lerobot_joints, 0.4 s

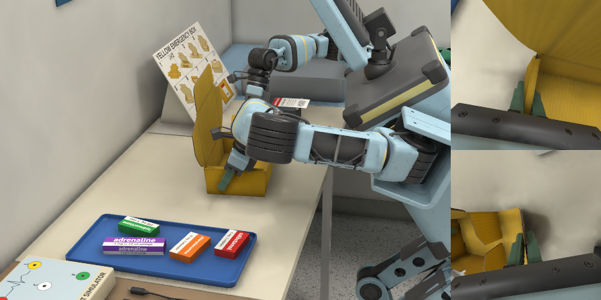R joints 133 63 -95 114 -77 65 -132, 508 -230 906, 19 42 -89, 7 -91 -41, 7. L joints 144 31 -112 119 -109 70 -87, 525 105 881, 48 -2 -88, -1 -100 1, 9. Torso joints 318. Base. Camera 223 1590 1690, 17 -89 -42, -98 -17 -4
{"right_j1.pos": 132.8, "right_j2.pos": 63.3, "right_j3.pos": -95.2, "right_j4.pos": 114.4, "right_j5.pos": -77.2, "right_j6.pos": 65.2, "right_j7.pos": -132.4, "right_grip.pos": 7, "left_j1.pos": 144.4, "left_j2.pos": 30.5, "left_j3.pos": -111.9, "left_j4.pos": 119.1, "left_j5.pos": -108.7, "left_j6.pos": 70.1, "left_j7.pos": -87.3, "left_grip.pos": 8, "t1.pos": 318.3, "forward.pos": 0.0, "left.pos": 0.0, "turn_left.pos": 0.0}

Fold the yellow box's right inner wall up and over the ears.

{"right_j1.pos": 133.2, "right_j2.pos": 63.1, "right_j3.pos": -95.4, "right_j4.pos": 114.1, "right_j5.pos": -77.8, "right_j6.pos": 66.0, "right_j7.pos": -132.4, "right_grip.pos": 20, "left_j1.pos": 143.2, "left_j2.pos": 30.7, "left_j3.pos": -112.9, "left_j4.pos": 118.7, "left_j5.pos": -109.4, "left_j6.pos": 69.4, "left_j7.pos": -87.5, "left_grip.pos": 0, "t1.pos": 317.9, "forward.pos": 0.0, "left.pos": 0.0, "turn_left.pos": 0.0}
